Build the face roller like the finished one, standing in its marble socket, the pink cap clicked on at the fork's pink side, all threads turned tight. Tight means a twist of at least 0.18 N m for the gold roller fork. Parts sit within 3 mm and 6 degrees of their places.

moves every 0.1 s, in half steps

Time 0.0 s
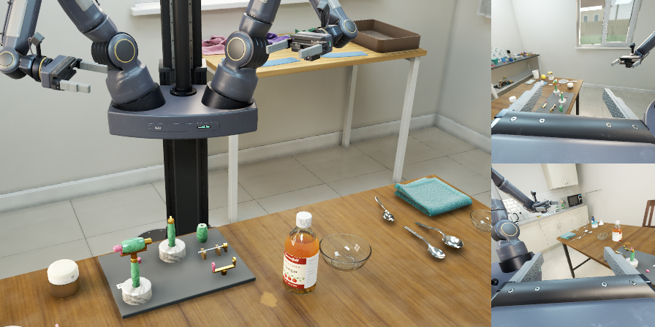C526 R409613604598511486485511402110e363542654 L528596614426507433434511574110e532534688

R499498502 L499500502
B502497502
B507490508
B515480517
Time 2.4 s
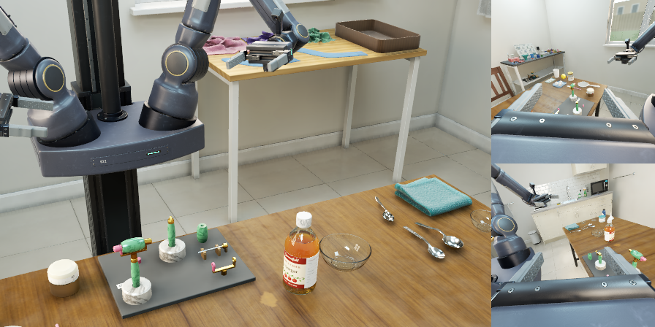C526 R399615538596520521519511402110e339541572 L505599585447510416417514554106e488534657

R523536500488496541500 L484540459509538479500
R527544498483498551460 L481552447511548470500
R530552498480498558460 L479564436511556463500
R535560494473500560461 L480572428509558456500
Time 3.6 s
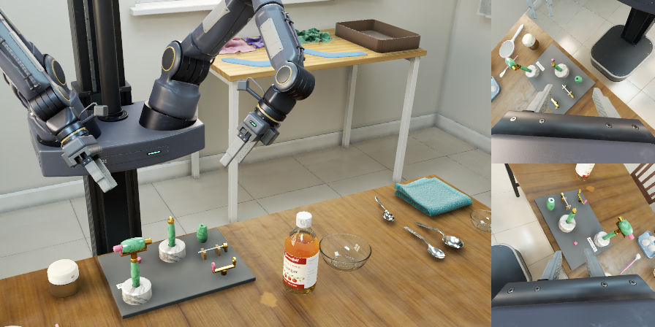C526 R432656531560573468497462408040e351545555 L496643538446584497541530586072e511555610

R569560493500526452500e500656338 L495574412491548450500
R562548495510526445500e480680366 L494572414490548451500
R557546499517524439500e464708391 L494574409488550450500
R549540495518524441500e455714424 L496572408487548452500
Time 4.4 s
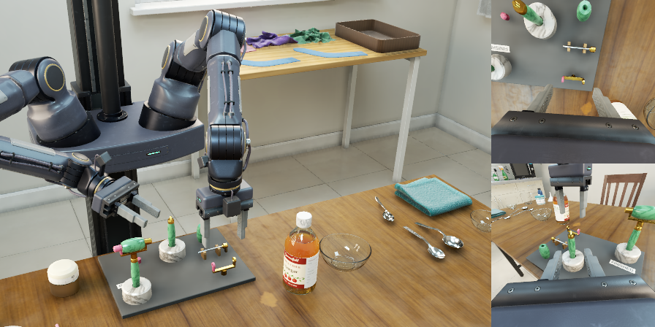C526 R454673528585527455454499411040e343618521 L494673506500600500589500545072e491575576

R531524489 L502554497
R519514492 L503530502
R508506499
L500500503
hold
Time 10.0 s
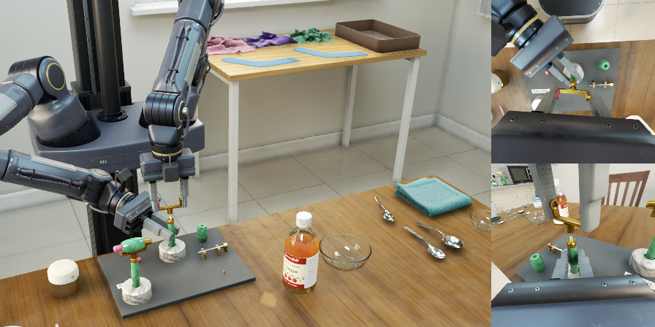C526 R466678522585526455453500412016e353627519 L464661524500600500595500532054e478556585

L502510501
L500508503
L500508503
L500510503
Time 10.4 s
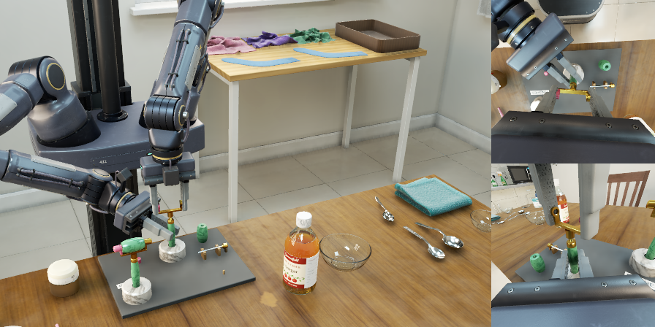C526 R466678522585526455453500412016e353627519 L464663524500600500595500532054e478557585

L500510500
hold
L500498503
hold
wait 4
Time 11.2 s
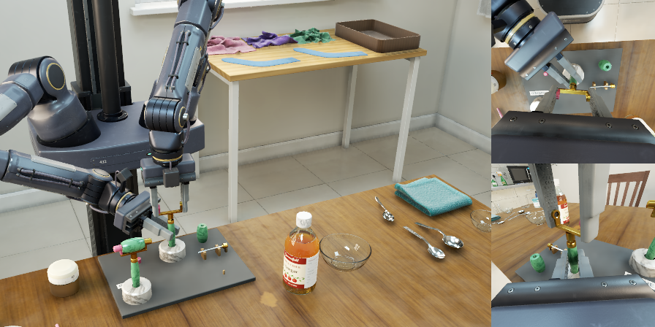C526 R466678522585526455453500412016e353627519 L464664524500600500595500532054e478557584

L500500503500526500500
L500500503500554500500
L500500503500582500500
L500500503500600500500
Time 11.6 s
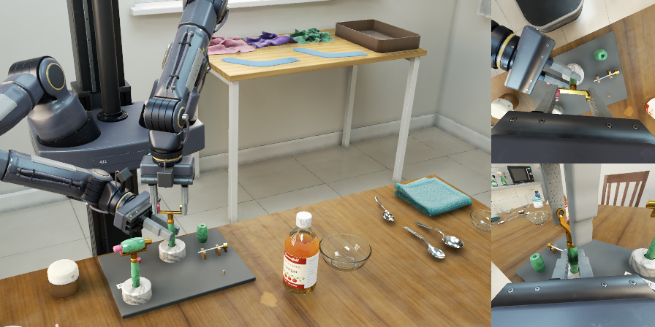C526 R466678522585526455453500412016e353627519 L464664524500600500599500489054e481558584

L500500503500610500500
L500500503500614500500
L502500501500614500500
L500500500502612501500
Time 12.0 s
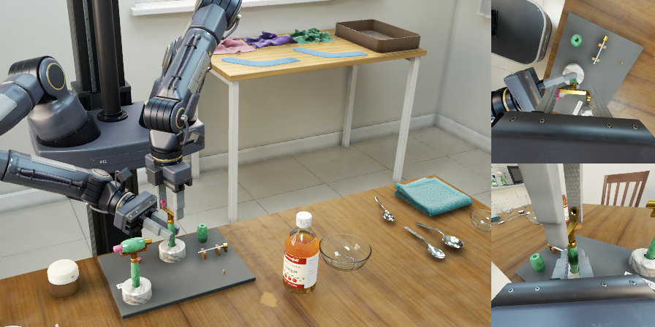C526 R466678522585526455453500412016e353627519 L464664524501600500561500421054e488561584

L499500502502610501500
L499500502499614502500
L500500503499612502500
L499500502500612503500
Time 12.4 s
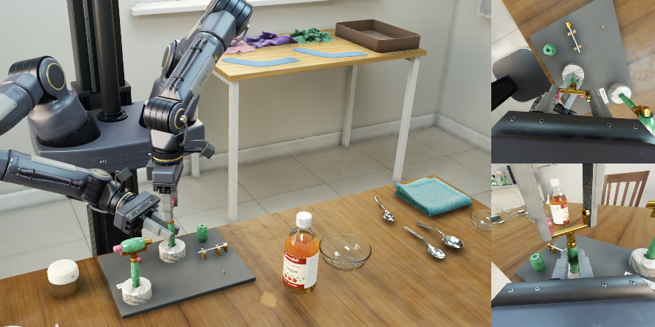C526 R466678522585526455453500412016e353627519 L464664523500600500484500401054e494565584

L499500502502614501500
L499500502500610500500
L500500503500610500500
L500500503502612501500e530530498
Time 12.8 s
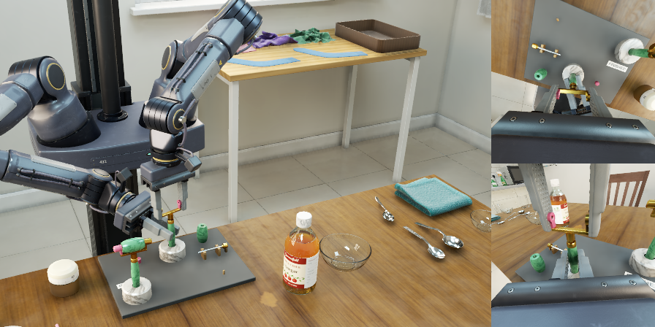C526 R466678522585526455453500412016e353627519 L464664523500600500424500435054e499570583

L500500503502612501500
L500500503502612501500
L499500504500594500500
L499500504500572500510
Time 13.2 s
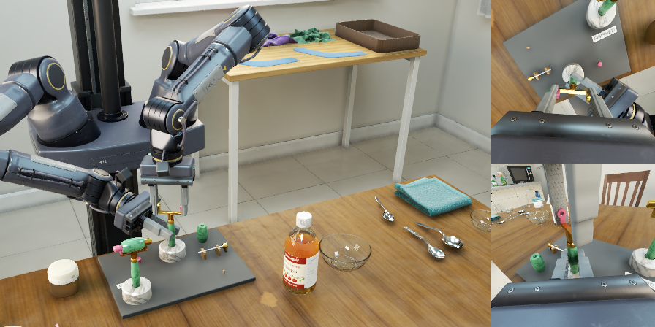C526 R466678522585526455453500412016e353627519 L464664523500600500400500505054e504575583

L500500503500540500509
L500500503502514501500
hold
L499498502500500500500
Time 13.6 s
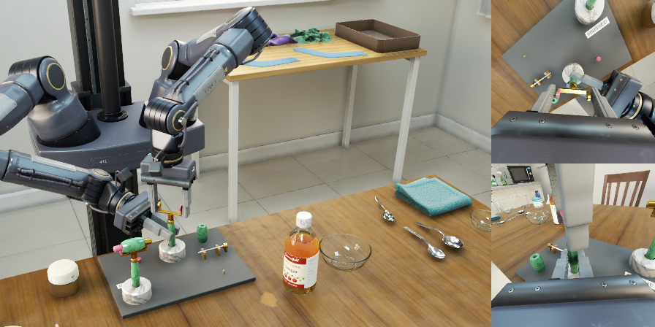C526 R466678522585526455453500412016e353627519 L464665524500600500403500523064e505576583

hold
L499498502500496500500
L499498502500472500500
L499498502500442500500
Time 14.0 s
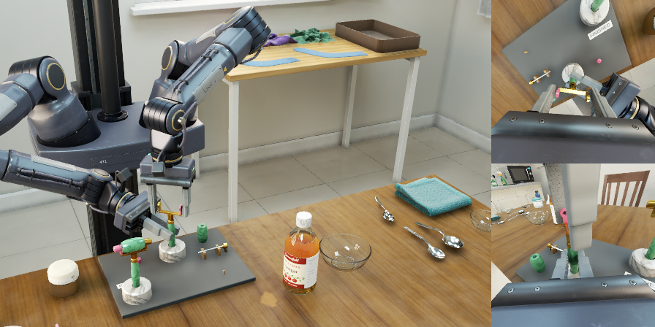C526 R466678522585526455453500412016e353627519 L464665523500600501401500515063e504575583

L500498503500410500500
L502498501500390500500e484482501
L502498501498380499500
L500498503498376499500
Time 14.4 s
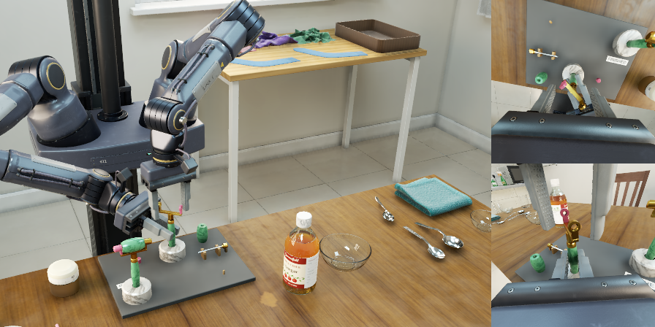C526 R466678522585526455453500412016e353627519 L464665523500600500423500436063e500571583

L499498504500376500500
L500498503500378500500
L502498501500376500500
L500498503500376500500
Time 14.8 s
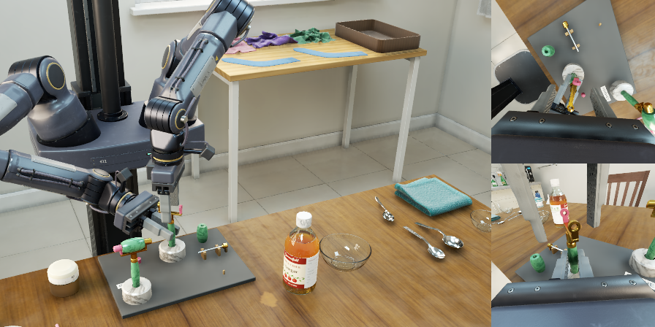C526 R466678522585526455453500412016e353627519 L464664524500600500501500400063e494566584

L500500503500374500500
L499500502500376500500e470486499
L499498502500378500500
L500498503500376500500
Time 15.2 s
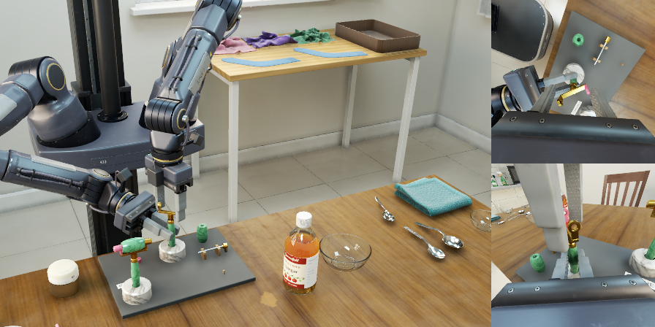C526 R466678522585526455453500412016e353627519 L464665524500600500578500437063e488562584

L500498503501376498500
L500498503500374500500
L499498502500376500500
L499498504500376500500
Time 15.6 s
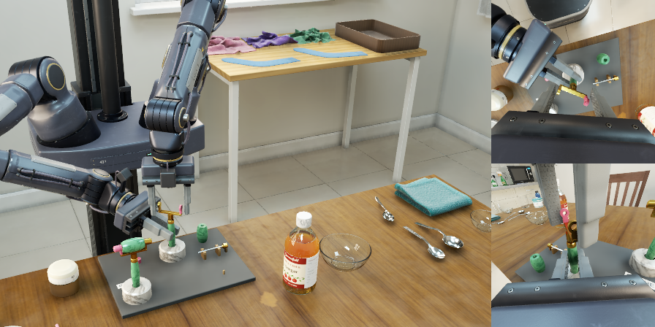C526 R466678522585526455453500412016e353627519 L464664524500600500598500522063e479558584

L499500502500378500500
L500500503500380500500
L499498502500378500500
L500498503501378498500
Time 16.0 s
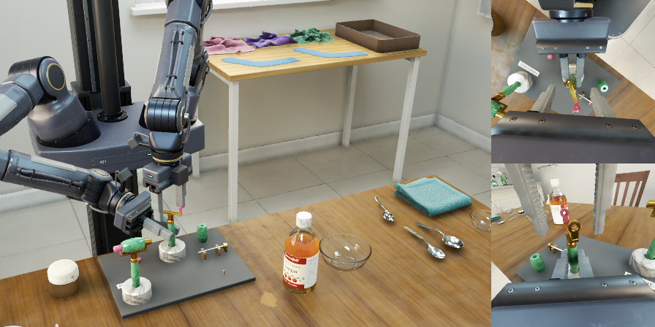C526 R466678522585526455453500412016e353627519 L463664524500600500545500589063e470556584

L502498501501374498500
L502498501498378499500
L499498502498378499500e461500498
L500500503500378500500
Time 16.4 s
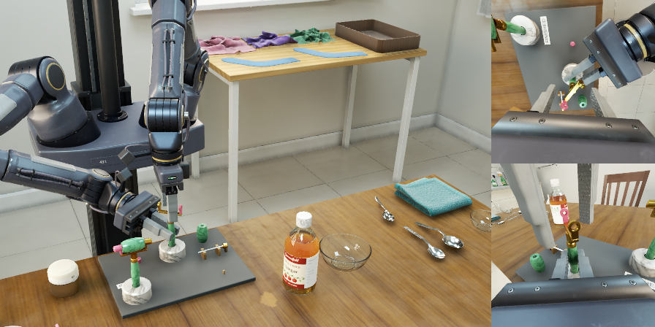C526 R466678522585526455453500412016e353627519 L463664523500600500459500591063e461555584

L502500501500376500500
L500498503500382500500
L500498503500398500500
L500498503498424499460
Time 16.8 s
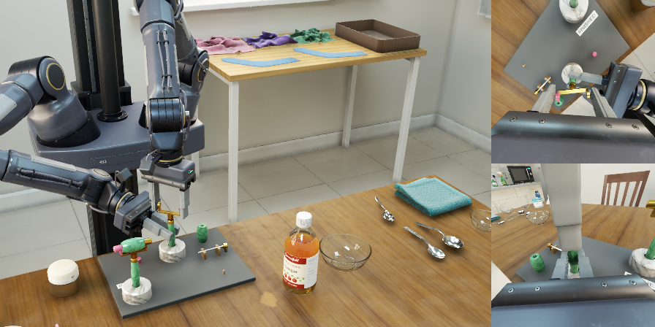C526 R466678522585526455453500412016e353627519 L464664523500600501406500535063e452556583

L502500501498456499460
L500500503500484500460
hold
L500498503500500500460
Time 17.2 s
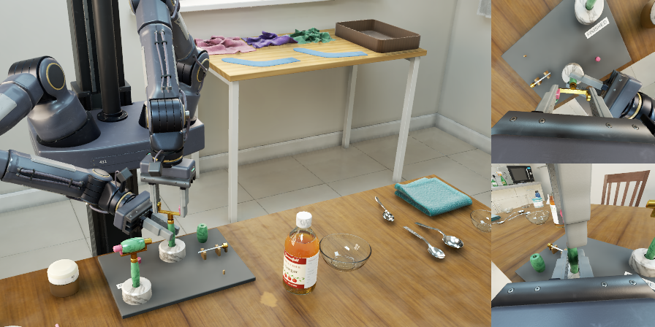C526 R466678522585526455453500412016e353627519 L464665523500600500403500523054e450557583

L500498503500500500490
L500498503500500500490
L500498503500500500490
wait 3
L500498503500528500500
L500498503500560500500
L500500503500590500500
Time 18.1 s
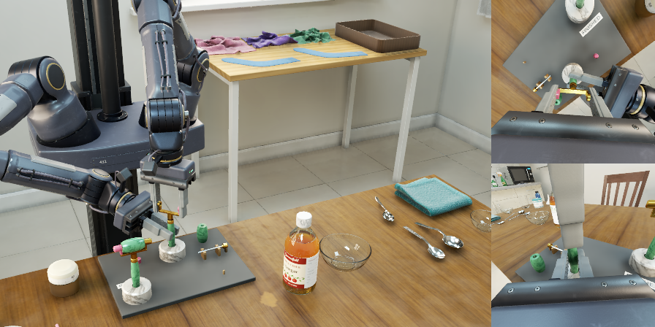C526 R466678522585526455453500412016e353627519 L464665523500600500406500535054e452556583

L500500503500612500500
L500498503502622501500
L500498503502624501500
L500498503500622503500
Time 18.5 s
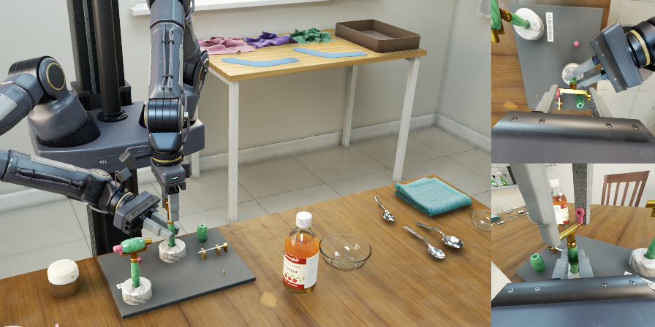C526 R466678522585526455453500412016e353627519 L464665523501600500470500595054e461555584

L499498504500622503500
L499498504500626500500
L499498504500622500500
L500500503502624501500
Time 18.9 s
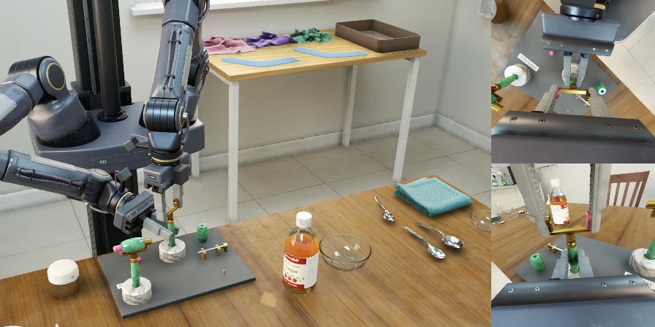C526 R466678522585526455453500412016e353627519 L464665524501600500554500584054e470556584

L500500503502626501500
L500498503502622501500
L499498504502622501500
L500498503502622501500
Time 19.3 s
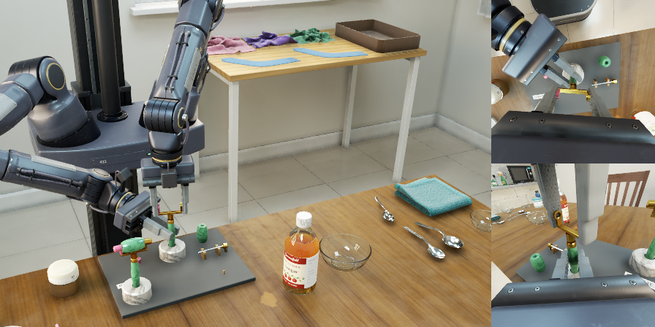C526 R466678522585526455453500412016e353627519 L464665524501600500600499509054e479558584

L500500503502622501500
L500500503502622501500
L500498503502624501500e547524498
L500498503502622501500
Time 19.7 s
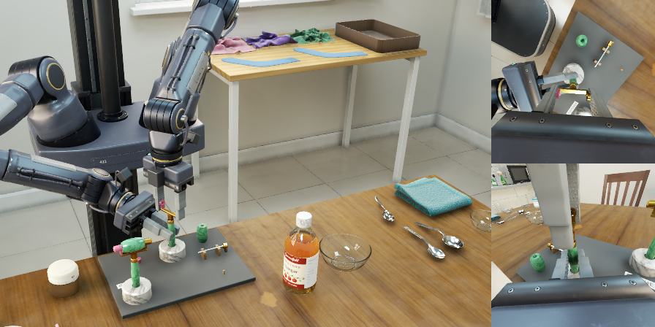C526 R466678522585526455453500412016e353627519 L464665523500600500570500429054e488562584

L500498503502622501500
L500498503502622501500
L500498503502624501500
L500500503500624500500
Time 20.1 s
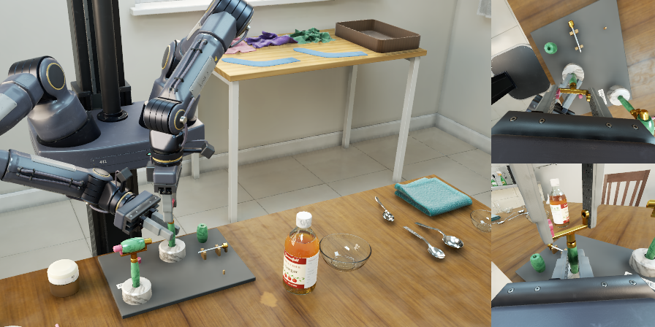C526 R466678522585526455453501412016e353627519 L464665523500600500489500401054e495566584

L500498503500622500500
L500498503502624501500
L500498503502622501500
L500498503500622500500
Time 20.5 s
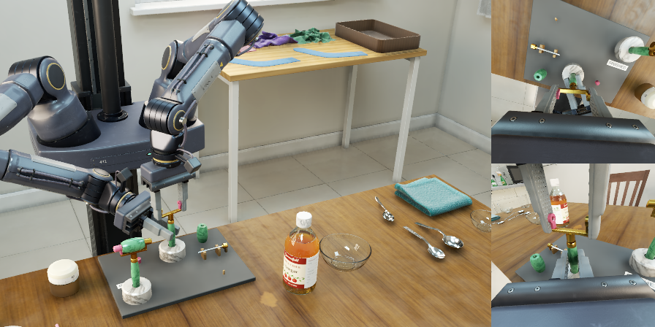C526 R466678522585526455453501412016e353627519 L464665523500600500423500437054e500571583

L500498503500620500500
L499500502500604500500e521528496
L499500502500578500510
L500498503500544500509
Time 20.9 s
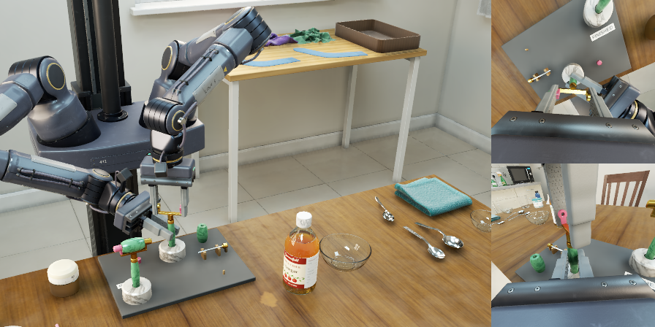C526 R466678522585526455453500412016e353627519 L464665523500600500401500516054e505576583

hold
hold
L499498502500500500500
hold
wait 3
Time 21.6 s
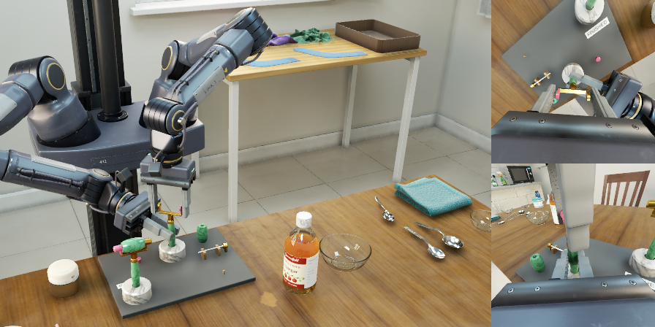C526 R466678522585526455453500412016e353627519 L464665523500600500403500523063e505576583

L500500503500472500500
L500500503500440500500
L499498502500408500500
L502498501500388500500
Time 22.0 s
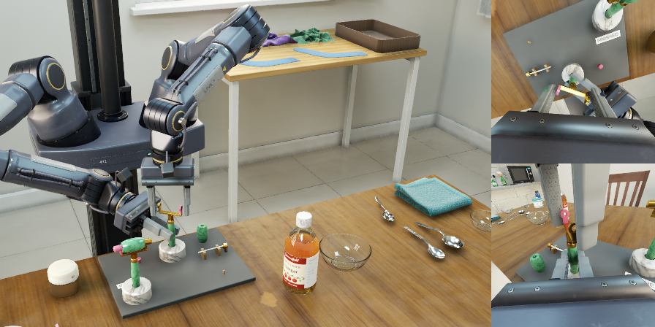C526 R466678522585526455453500412016e353627519 L464665524500600500401500485063e503574583

L502498501500380500500
L500498503500376500500e479480501
L499498502498376499500
L500498503500378500500
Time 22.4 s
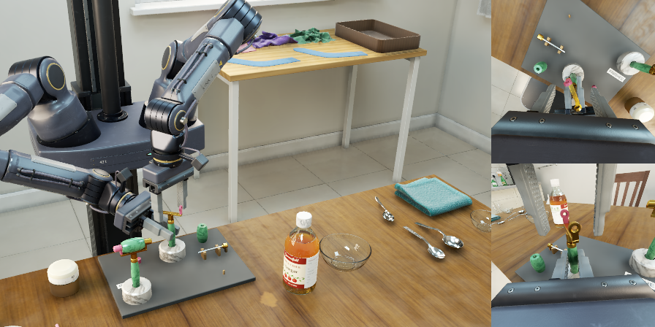C526 R466678522585526455453500412016e353627519 L464665523500600500448500414063e498569584

L499498504500376500500
L500498503500376500500
L500498503501378498500
L500498503500378500500
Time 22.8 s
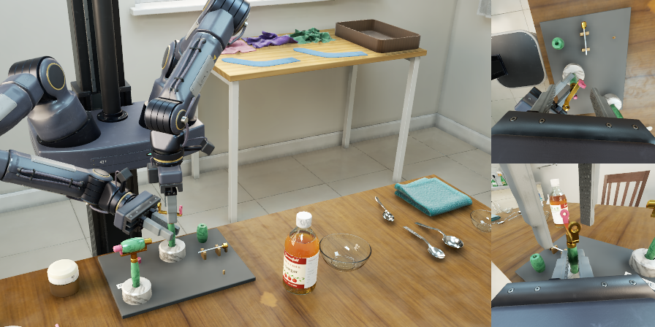C526 R466678522585526455453500412016e353627519 L464665524500600500533500406063e491564584

L500498503500376500500
L499498502500378500500
L499498502500376500500e467488497
L499498502500378500500
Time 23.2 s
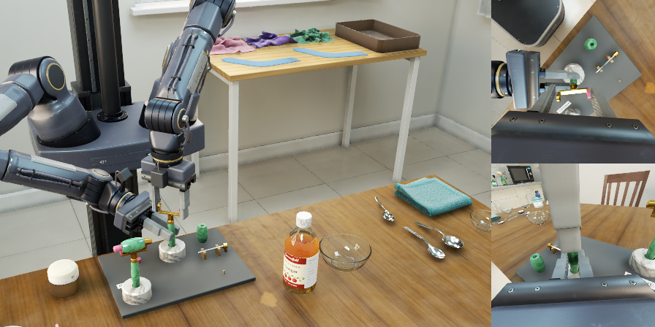C526 R466678522585526455453500412016e353627519 L464665524500600500595500468063e484560584

L500500503500378500500
L499498502500376500500
L500498503501376498500
L500498503501378498500
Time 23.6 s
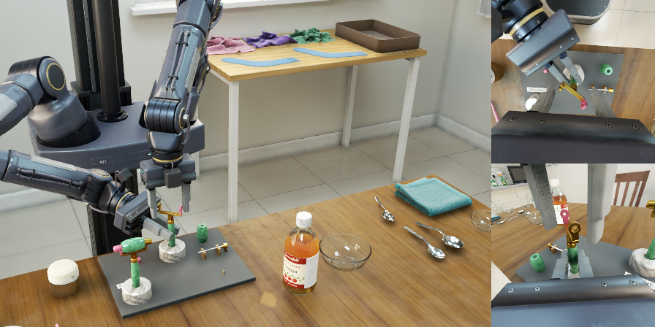C526 R466678522585526455453500412016e353627519 L464665524500600500586500551063e476557584

L500500503498374499500
L499500502498374499500
L500500503500376500500
L500498500500378500500
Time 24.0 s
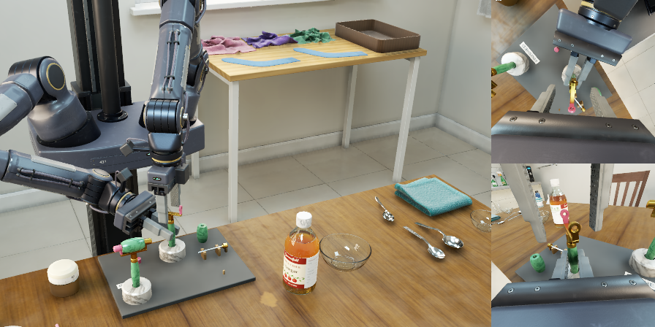C526 R466678522585526455453500412016e353627519 L463665524500600500514500599063e466556584

L502498501500376500500
L500498503500378500500
L500498503498378499500
L500500503498382499500e461506498
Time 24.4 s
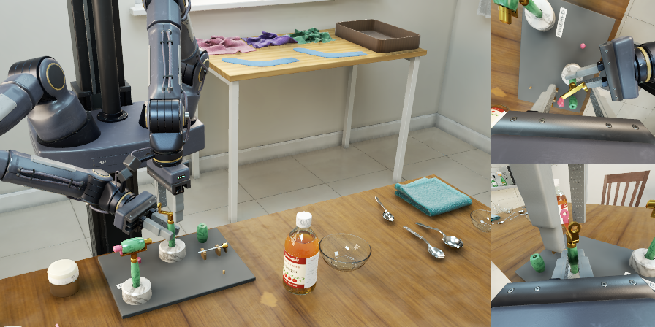C526 R466678522585526455453500412016e353627519 L464665523500600500431500573063e456556583

L500500503500398500500
L502498501500420500460
L502498501500454500460
L500498503500484500460
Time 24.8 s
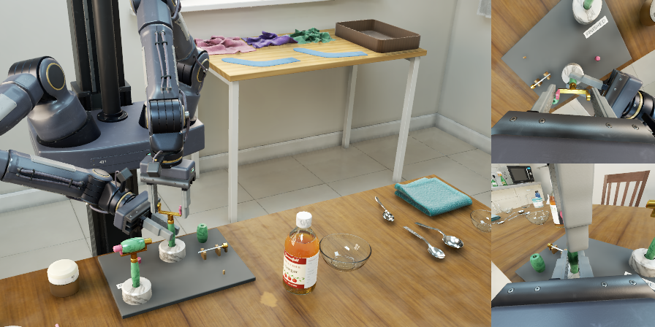C526 R466678522585526455453500412016e353627519 L464665523500600500403500524063e450557583

L500498503500498500500
L500498503500500500460
L500500503500500500490
L500500503500500500490
L500500503500500500490
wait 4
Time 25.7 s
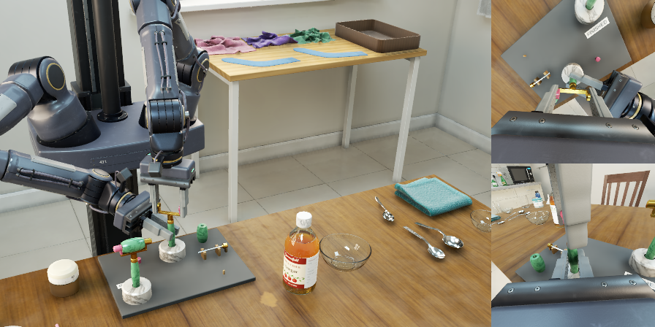C526 R466678522585526455453500412016e353627519 L464665523500600501403500522054e450557583

L500500503500528500500
L500500503500560500500
L500500503500592500500
L500500503499610502500
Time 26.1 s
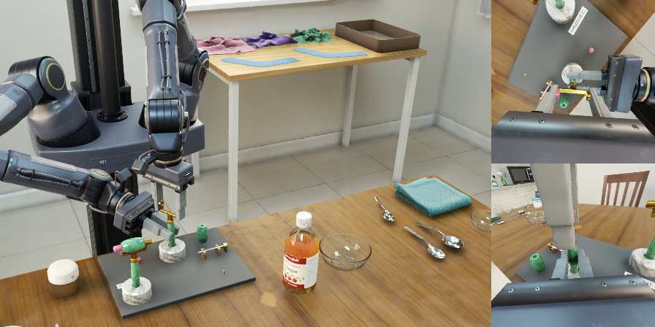C526 R466678522585526455453500412016e353627519 L464665523501600501424500565054e454556583

L500500503499620502500
L500500503499626502500
L500500503500626500500
L500500503500624500500
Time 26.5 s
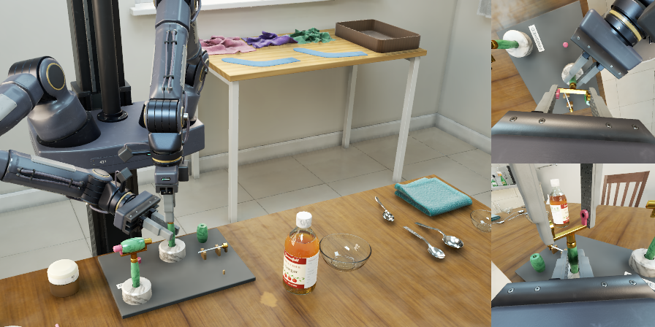C526 R466678522585526455453500412016e353627519 L464665524501600500502500600054e464556584

L500500503500622503500
L500500503500624503500
L500500503502622501500
L500500503500624500500
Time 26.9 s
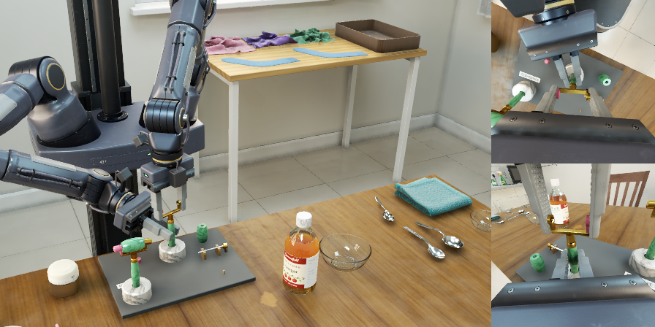C526 R466678522585526455453500412016e353627519 L464665524501600500571499570054e473557584

L500500503499626502500
L500500503500624503500
L500500503502622501500
L500500503502624501500
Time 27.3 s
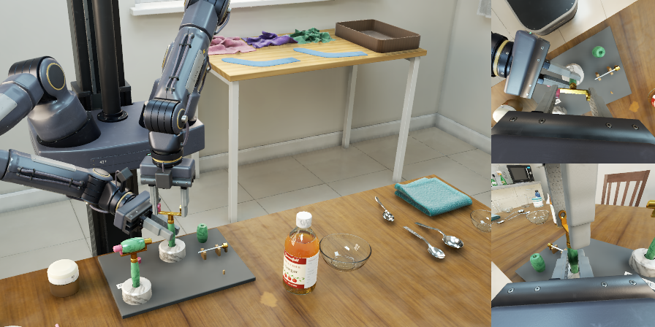C526 R466678522585526455453500412016e353627519 L464665524501600500598499478054e481559584

L500500503500622503500
L500500503500626503500
L500500503502624501500
L500500503502624501500e542528498
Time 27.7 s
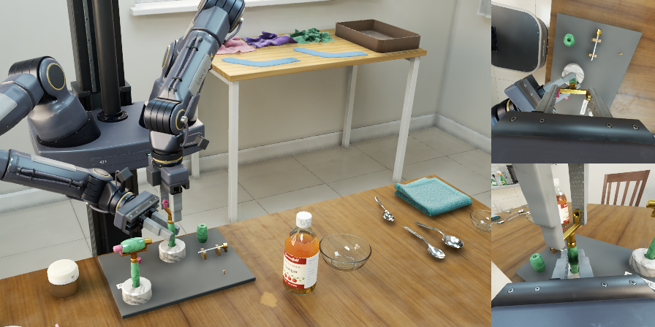C526 R466678522585526455453500412016e353627519 L464665523500600500544500410054e489563584

L500500503502624501500
L500500503502624501500
L500500503502624501500
L500500503500624500500
